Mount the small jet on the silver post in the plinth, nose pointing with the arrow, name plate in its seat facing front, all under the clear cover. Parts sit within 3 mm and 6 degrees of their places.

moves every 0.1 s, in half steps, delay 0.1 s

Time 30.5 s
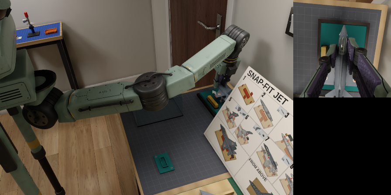C537 R566657475490596528594500534019e497614411

R500512500
R501510498
R500510500
R500506500
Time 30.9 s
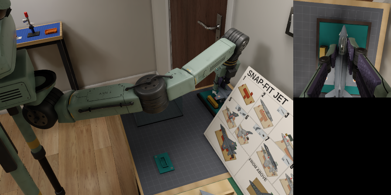C537 R566659475490596528594500534019e497616410

hold
hold
R500502500502500501518
hold
hold
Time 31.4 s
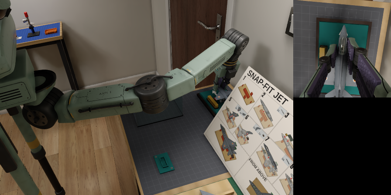C537 R566660475490596528594500534020e497616410

hold
hold
hold
hold
R500498500
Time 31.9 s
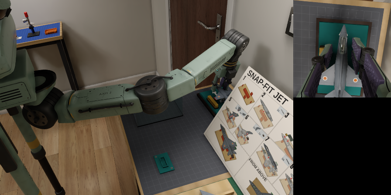C537 R566660475490595528594500534037e497616410

R500488500
R500470500
R495454502500500496500
R485446504501502487500
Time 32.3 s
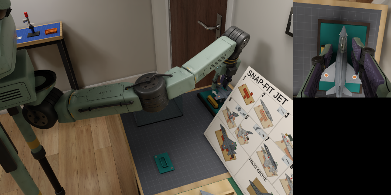C537 R566655475491595528594499534037e497615410

R470448504501506478519
R454460503501508470500
R443470504501508465500
R433472502500508462500e468478408
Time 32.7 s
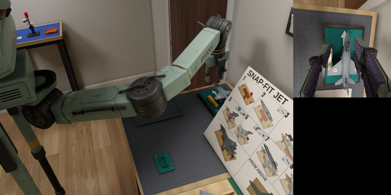C537 R559646476510595528594481529047e494609396

R418470497502508463500e463474414
R405468491504506469500e458472419
R401470485506504483500
R399472480510500498500
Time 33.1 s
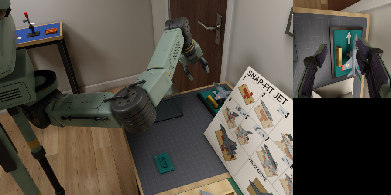C537 R540639475536589528587457523056e486603377

R400476473512498512500
R400476469515496525500
R400478464517492539500
R403482462521488549500
